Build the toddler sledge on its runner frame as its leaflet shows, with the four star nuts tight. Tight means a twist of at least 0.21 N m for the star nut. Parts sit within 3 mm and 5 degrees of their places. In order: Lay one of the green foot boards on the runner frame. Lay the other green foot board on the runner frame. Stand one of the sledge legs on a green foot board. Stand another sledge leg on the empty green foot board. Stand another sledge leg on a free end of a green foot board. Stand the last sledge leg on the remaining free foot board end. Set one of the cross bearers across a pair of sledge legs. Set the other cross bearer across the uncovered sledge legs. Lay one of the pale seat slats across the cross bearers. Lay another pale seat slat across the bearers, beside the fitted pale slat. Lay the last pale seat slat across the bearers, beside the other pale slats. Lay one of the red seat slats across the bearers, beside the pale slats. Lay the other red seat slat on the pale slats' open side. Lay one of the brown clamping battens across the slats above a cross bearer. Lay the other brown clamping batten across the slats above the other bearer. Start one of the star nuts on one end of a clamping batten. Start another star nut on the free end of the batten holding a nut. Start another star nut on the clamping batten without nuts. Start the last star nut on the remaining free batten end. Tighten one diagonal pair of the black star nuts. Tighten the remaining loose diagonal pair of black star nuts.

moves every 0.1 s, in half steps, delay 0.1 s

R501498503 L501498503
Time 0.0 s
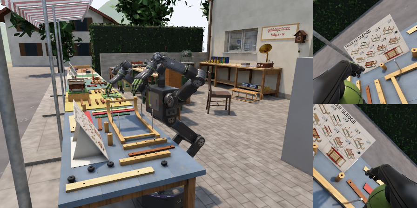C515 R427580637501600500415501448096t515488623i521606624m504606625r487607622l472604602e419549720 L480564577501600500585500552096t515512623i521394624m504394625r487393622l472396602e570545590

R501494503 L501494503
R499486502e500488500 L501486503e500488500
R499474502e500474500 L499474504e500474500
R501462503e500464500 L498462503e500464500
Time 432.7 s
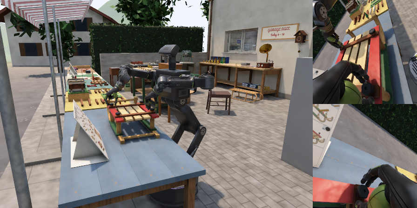C515 R418604646500600500400500493040t515519624i524574625m506574625r490540564l478539558e433547722 L495602610501600499580499440040t515481624i524426625m506426625r490461564l478461557e586553595

R499498502500408500500r500500502 L501498503502414501500l501500502
R499498502499410497500 L499498504501416498500r500499501l500500502e519496508
R501498503499412497500 L499498504501420498500
R499498502498414499500 L498496503500420500500
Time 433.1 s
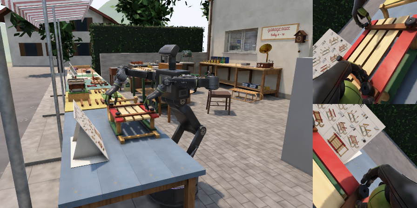C515 R418603646500600501427501431040t515520624i524574625m506574625r490540566l479539559e426550738 L495602611501600500600499498040t515481624i524426625m506426625r490460566l479461559e594554598

R499498502498414499500 L499496502500422500500
R498498503498416499500 L499496502500422500500e459468493
R498498503500418500500 L499498502501422498500
R498498503500418500500 L498496503501422498500
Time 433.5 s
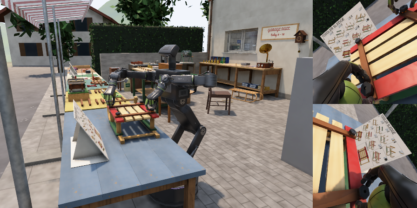C515 R418603646500600501482501402040t515520624i524574625m506574625r490540566l479539559e423556746 L495602610500600500585500553040t515481624i524426625m506426625r490460566l479461560e590551597

R500498500500412500500 L499498504501418498500
R499498502500406500500 L501498503499414497500e406454498
R501498503500408500500 L501498503499416497500
R503498502499414502500 L501498503499422497500
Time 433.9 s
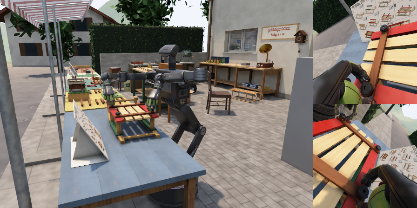C515 R417603646500600501546501411040t515520624i524574625m506574625r490540566l479539559e425563739 L495601610499600500539500592040t515481624i524426625m506426625r490460566l479461560e574542595

R503498502499424502500 L502500504501432498500e423476512
R503498502500456500500 L502498504501458498500
R503496502500486500500
R501498506
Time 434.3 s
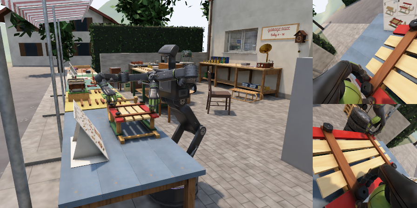C515 R418604646501600500579499439040t515520624i524574625m506574625r490540566l479539559e431563724 L495601610500600500500500600040t515481624i524426625m506426625r490460566l479461560e560537597

hold
Rt500505500i500495500m500495500 Lt500496500i500505500m500504500
L500500500
Ri500494500m500495500 L503502499500502500500t500496500i500506500m500504500
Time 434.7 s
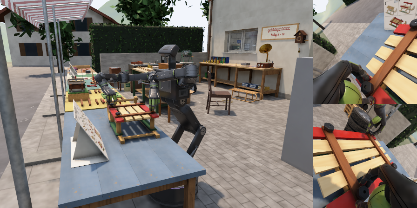C515 R418603646501600500579500439035t515522624i524571626m506572625r490540566l479539559e431563723 L495601610500600500500500600036t515479624i524429626m506428625r490460566l479461560e559537597

R501498503500502500500t500504500i500494500m500495500 L504500501500504500500t500496500i500506500m500499500
R502498504500504500500i500494500m500495500 Li499501500
Rt500499500i499499500m500497500 L501498503500502500500t500497500
R499498504499504502500t501514496i498493497m500494497r500500499l500500499 L501498503500502500500t499500500i499503499m500501500
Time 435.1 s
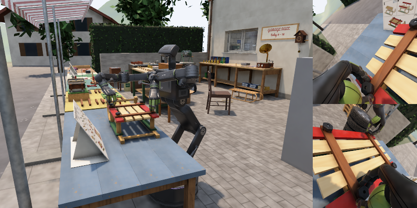C515 R418603646501600500578500437028t515524625i524566626m506567626r490540566l479539559e430563724 L495602610500600500502500600031t516475624i524431626m506428625r490460566l479461560e560537597

Rt503529490i498486495m499488494r500500497l500500498 L501498503500502500500t501486496i499512497m500508498r500500498l500500499
R499498504500508500500t504537485i498481493m499483492l501500497 L501498503500508500500t502472490i498518495m499515495r500500497l501500497
R501496503500528500500r500500497 L502498504500526500500t504465486i497521493m499516494r500500497
R501496503500552500500i497481494m500482493r500500497l501501497 L502498504499548502500r500500497l501499497
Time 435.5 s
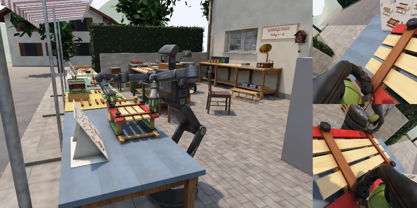C515 R418604646500600501574500433024t515527624i525566625m506567625r490540563l479539557e430564725 L495602610500600501507499600025t516473624i524434625m506433624r490460564l479461558e561538597

R499496504500576500500 L502498504499568502500t503465486i497521493m500514495r500500497
R499498504498590499500m499482492r500500497l500500498 L501496503499580502500r500500497l500500498e587532495
R499498504497590501500m498481492r500501497l500500498 L501498503499582502500r500500497l500500498
R499498504497586501500 L501498503499580502500
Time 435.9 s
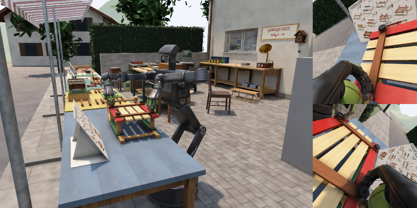C515 R418604646500600501527501404024t514527624i525565625m507567625r490540560l479540554e424564740 L495602610500600500556500583024t516472624i524434626m506433624r490460560l479460555e575543595

R498498503498586499500 L501498503499578502500m500515494r500499497l500499498
R498498503500586500500t506534486i496481493r500501498l500501499 L501498503499578502500
R498498503500586500500 L501498503499578502500t501474490i497518494m500511496l500499498
R499498504500586500500 L501498503499578502500r499499499e532514509
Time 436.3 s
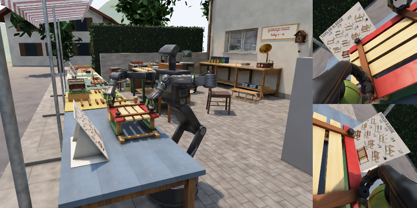C515 R418604646500600500465501406024t515527624i524566625m505567625r490541557l479540552e423558746 L495602610500600500592500539024t516472624i524434626m506433624r490459557l479459552e590551597

R498498506500588500500r499501499l500501499 L501498503499580502500t502469488i497520494m500513495
R499498504500588500500 L501498503499580502500t503465485i497521492m500515494r499499499l500499499
R499498504500588500500 L501498503499580502500r500498499
R501498506500592500500 L501498503499584502500
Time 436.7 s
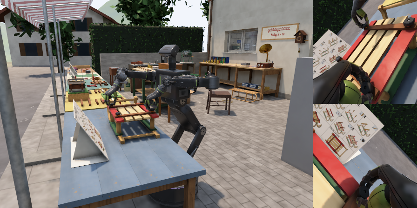C515 R418604646501600500416500446024t516527624i524566625m505566625r490542556l478542551e426554738 L495602610501600500598500481024t515472624i525434626m506433624r490458556l478458551e594554598

R501498506500596500500t502531488i498482494m500484493r500501499e536492416 L501498503499590502500i495520493
R501498506500600500500t501528490i498484495m500486494 L501498503499594502500
R501498506500602500500t501531488i497482494m500485493 L498498503499594502500
R501500506500600500500t500528490i497485495m500486494e558498411 L498498503499594502500
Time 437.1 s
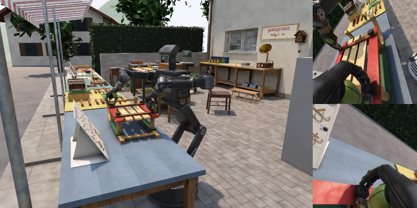C515 R418604646500600499401500516024t517527624i525566625m505566625r490543556l478542551e432553722 L495602610500600500566500425024t515472624i524434626m506433624r490457556l478458551e585553595

R501498506500600500500t501532488i497483494m500484493 L498498503499592502500
R503498507500574500500t502535485i497481493m500483492 L498498503499570502500
R503498507500534500500
L499498504498508499500
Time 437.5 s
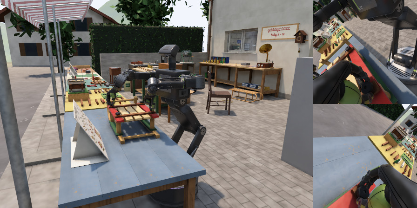C515 R417604646500600500428500570024t515527624i525565625m506566625r490543556l478542551e444554706 L495602610500600501515501401024t517472624i524433626m506433624r490457556l478458551e570553593

hold
Rt502534487i496483494m499484493 Lt501467486m499513494
Rt501517495i498492497m499492497 Lt500484495i499510497m500507497
R503498507501496498500t500499500i501500500m500501500 L501498506t500501500i500499500m501500500
Rt500498500i501502500m500502500 L501498506497498501500t500502500i500498500m501498500
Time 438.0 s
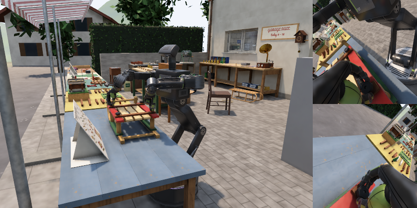C515 R417604646499600500429500571025t515526624i525565625m506566625r490543556l478542551e445555705 L495602610500600501514501401025t517473624i524433626m506433624r490457556l478458551e569553593

R502498504500496500500t500496500i500504500m500504500 L502498504498496499500t500503500i499496500m500495500
R502498504500494500500t499494500i499508500m500508500r500498502l500499501 Lt499507500i499492500m500491501r500502502l500501502
Ri499507500m500505500r500499504l501497503 L501498503500496500500t498506500i500494500m500494501r500501504l500501503
R501498503498482499500t499498500i499504500m500503500r500497505l501498505e491484513 L501498503500486500500t498504500i500497499m500498500r500502507l501502506
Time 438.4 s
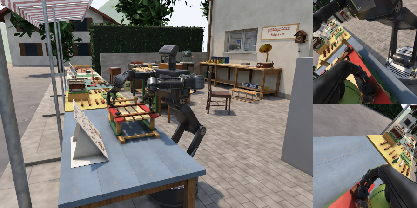C515 R418604646500600500427499569034t516521624i525570625m506571625r490542556l478541551e444555705 L495602610500600500516500401035t517478624i523428626m506428625r490457556l478458551e569553593

R502498501500458500500i499501500r500499506l500499503e480468530 L501498503500470500500t499500500m500501500l501501503
R501498503500434500500t500501500l500500502 L502498504500452500500i500501500r500500504l500500502
R501498506500414500500r500500504l500500502 L502496504500436500500r500500502l500500502
R501498506500404500500r500500502 L501496503500428500500r500500502
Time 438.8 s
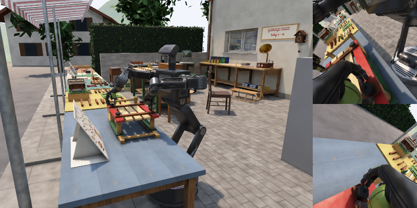C515 R418604646500600500411500545040t515519624i524574625m506574625r490540563l478539556e440550712 L495602610500600500537500407040t515481624i523426625m507426625r490459563l478460556e575553593

R501496503500402500500r500500502l501500502 L499496504500426500500
R499498502500404500500 L499498504500426500500r500500502l500500501e553500514
R501498503500404500500r500500501l500500502 L501498503500424500500r500501501
R501498503501402498500e471510577 L501498503501424498500
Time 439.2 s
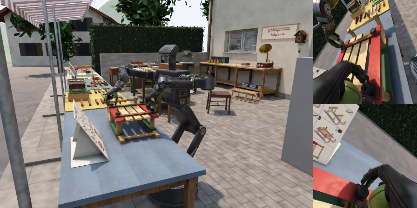C515 R418604646500600500403500475040t515519624i524574625m506574625r490540565l479539558e430549729 L495602610500600500580500440040t515481624i523426626m507426625r490459565l478460558e588554596

R501498503500402500500l500500501 L501496506501426498500l501501501
R499496502498406499500 L499496504500428500500
R498498503498410499500 L501498503500432500500
R498498503498414499500 L501498503500434500500
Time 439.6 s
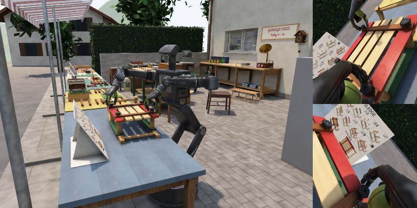C515 R418604646500600501444501417040t515519624i524574625m506574625r490540566l478539559e424552743 L495602611500600500600500491040t515481624i523426626m507426625r490460566l479461559e594555598

R499498502499418497500 L499498502500436500500
R499498502501418498500 L498496503500436500500
R500498500500414500500 L499498504501434498500e461472491
R499500502499412502500 L501498503501434498500
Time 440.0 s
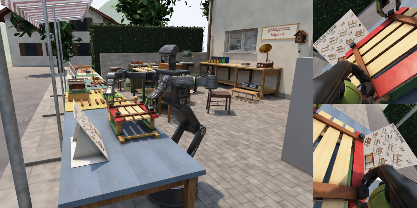C515 R418604646500600501503501400040t515519624i524574625m506574625r490540566l478539559e423560745 L495602610500600500593500538040t515481624i523426626m507426625r490460566l479461559e592553597

R501498503499410502500 L499496502500432500500
R501498503500408500500 L499498504501430498500e428462493
R503498502500430500500 L499498504500446500500
R503498502500466500500
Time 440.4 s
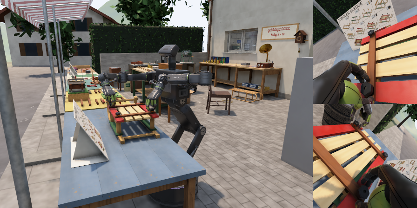C515 R417604646500600500564500423040t515519624i524574625m506574625r490540566l478539559e427564731 L495602610500600500563500578040t515481624i523426626m507426625r490460566l479461559e580546595

L502496504500494500500
hold
Rt500501500i500499500m500499500 Lt500499500i500502500m500501500
Rt500505500i500495500m500495500 Lt500495500i500506500m500505500
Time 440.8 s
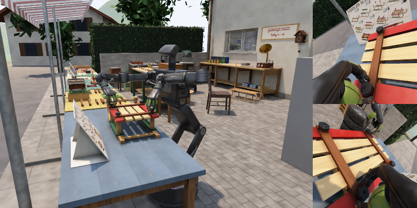C515 R418604646501600500575500434040t515519624i524574625m506574625r490540566l478539559e429564726 L495602610499600500553500585040t515481624i523426626m507426625r490460566l479461559e577544595

R498498503500502500500 L502500501501502498500i500506500
Rt500504500i500495500m500495500 L503500502501504498500i500506500m500505500
R501496503499504502500t500503500i500495500m500495500 Lt500497500i500506500m500501500
Rt500503500i500495500m500495500 L502496504500502500500t500497501i500501500
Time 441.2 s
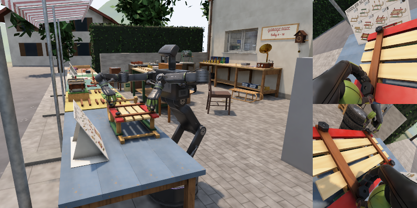C515 R417604646501600500574500433030t515524624i524569625m506569625r490540566l478539559e429564726 L495602610500600501554499584030t515476624i523432626m507430625r490460566l479461559e577545595

R499498504500502500500t500499500i500497500m500499500 L502498504500504500500t500496500
R499498504500504500500t501514497i499493498m500493497r500500499l500500499 L501498506t499500500i500503499m500501500
Rt502528491i498487496m499487494r500500497l501500497 L499498504498502499500t501486496i499513497m499508497r500499499l500500499
R499498504500516500500t504537485i497482494m499482492 L499498504498512499500t502473490i498520494m499515494r500500497l500500497
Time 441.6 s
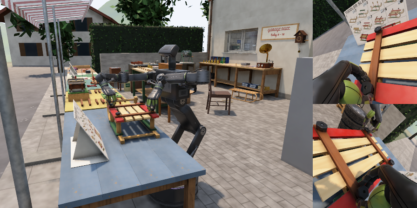C515 R418604646500600500573500431028t515524624i524567626m506567626r490540566l478539559e429564727 L495602610500600501556499583029t516474625i524432626m507430626r490460566l479461559e578545595

R499498504500540500500i497482493r500500497l501501497 L501498503499528502500t504464485i497523492m499519492
R499498504500564500500t504536485i497480493m499481492r500500497l501501498 L502496504501546503500r500500497l501499497
R499498504498582499500l501501498 L502496504499562502500t503468487i496520493m500516494r500500497l501499498
R499498504497588501500i497481493r500500497l500500498e483474566 L501496503499568502500t503472489i496518494m500514495r500500497l501499498
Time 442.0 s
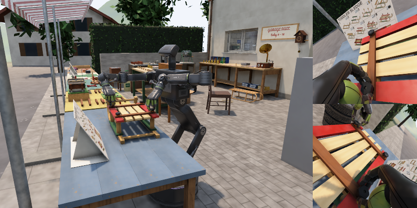C515 R418604646500600501552501414024t515527624i524566625m506567625r490540562l479540555e426565735 L495602610500600500571500570024t515472624i525435626m506432625r490460563l479461556e584548596

R499498504497586501500 L501496503499566502500t503468487i496520493m500516494r500500497l500500498
R499498504498584499500r500501497l500500498 L501496503499564502500t504465485i497522492m499518493r500500497l500500498
R499498504498584499500 L501498503500562500500l500500498
R499498504500584500500e504478491 L501498503500562500500r500499498l500499498
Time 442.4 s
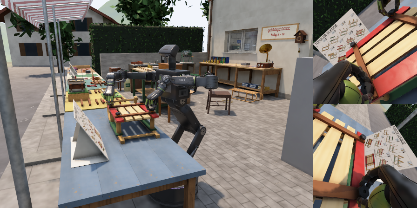C515 R418604646500600500491500400024t515527624i525566625m505567625r490540559l479540553e423558746 L495602610500600500596500528024t515472624i525435626m507432625r490460559l479460553e593554597

R499498504500588500500r500501498l500501499 L501496503499566502500t503473490i496517494m499514495e502500501
R499498504500594500500 L501496503499572502500t504475491i496516495m500512495r500499499l500499499
R499498504500598500500 L501496503499574502500t504472489i496517494m500514494r499499499l500499499
R499498504500598500500r499501499l500501499 L499498502499576502500t504468487i496519493m500515494
